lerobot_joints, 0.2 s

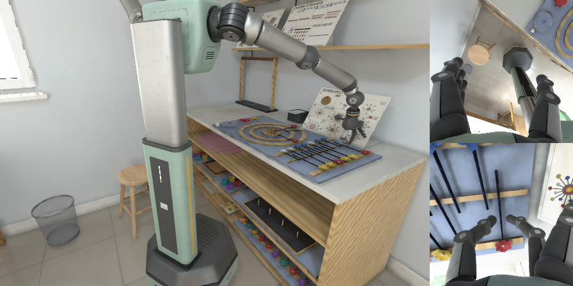R joints 62 48 -112 18 -47 30 108, 503 -697 850, 10 -5 -99, 87 -49 11, 16, tips 0 -18 145, 23 103 129, 0 16 147, -23 102 129. L joints 161 52 -139 121 -84 39 -127, 411 329 1316, 0 0 -100, 0 -100 0, 126, tips 0 76 145, 23 -74 147, 0 -74 147, -23 -74 147. Torso joints 888. Base. Camera -792 -690 1308, 78 50 -38, 53 -85 -2
{"right_j1.pos": 62.0, "right_j2.pos": 47.7, "right_j3.pos": -112.1, "right_j4.pos": 17.9, "right_j5.pos": -46.6, "right_j6.pos": 30.1, "right_j7.pos": 107.9, "right_grip.pos": 13, "right_thumb_x.pos": 0.0, "right_thumb_y.pos": -17.8, "right_thumb_z.pos": 144.9, "right_index_x.pos": 23.0, "right_index_y.pos": 102.7, "right_index_z.pos": 129.2, "right_middle_x.pos": 0.0, "right_middle_y.pos": 16.2, "right_middle_z.pos": 146.7, "right_ring_x.pos": -23.0, "right_ring_y.pos": 102.5, "right_ring_z.pos": 129.3, "left_j1.pos": 161.5, "left_j2.pos": 52.0, "left_j3.pos": -138.8, "left_j4.pos": 121.1, "left_j5.pos": -83.7, "left_j6.pos": 39.0, "left_j7.pos": -126.8, "left_grip.pos": 100, "left_thumb_x.pos": 0.0, "left_thumb_y.pos": 75.7, "left_thumb_z.pos": 144.9, "left_index_x.pos": 23.0, "left_index_y.pos": -74.0, "left_index_z.pos": 146.6, "left_middle_x.pos": 0.0, "left_middle_y.pos": -74.0, "left_middle_z.pos": 146.6, "left_ring_x.pos": -23.0, "left_ring_y.pos": -74.0, "left_ring_z.pos": 146.6, "t1.pos": 888.4, "forward.pos": 0.0, "left.pos": 0.0, "turn_left.pos": 0.0}

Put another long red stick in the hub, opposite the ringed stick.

{"right_j1.pos": 59.7, "right_j2.pos": 45.0, "right_j3.pos": -117.3, "right_j4.pos": 14.1, "right_j5.pos": -41.7, "right_j6.pos": 35.2, "right_j7.pos": 112.8, "right_grip.pos": 5, "right_thumb_x.pos": 0.0, "right_thumb_y.pos": -13.3, "right_thumb_z.pos": 144.9, "right_index_x.pos": 23.0, "right_index_y.pos": 101.8, "right_index_z.pos": 129.5, "right_middle_x.pos": 0.0, "right_middle_y.pos": 12.0, "right_middle_z.pos": 146.7, "right_ring_x.pos": -23.0, "right_ring_y.pos": 102.4, "right_ring_z.pos": 130.0, "left_j1.pos": 161.5, "left_j2.pos": 52.0, "left_j3.pos": -138.8, "left_j4.pos": 121.1, "left_j5.pos": -83.7, "left_j6.pos": 39.0, "left_j7.pos": -126.7, "left_grip.pos": 100, "left_thumb_x.pos": 0.0, "left_thumb_y.pos": 75.7, "left_thumb_z.pos": 144.9, "left_index_x.pos": 23.0, "left_index_y.pos": -74.0, "left_index_z.pos": 146.6, "left_middle_x.pos": 0.0, "left_middle_y.pos": -74.0, "left_middle_z.pos": 146.6, "left_ring_x.pos": -23.0, "left_ring_y.pos": -74.0, "left_ring_z.pos": 146.6, "t1.pos": 888.4, "forward.pos": 0.2, "left.pos": 0.0, "turn_left.pos": 0.0}
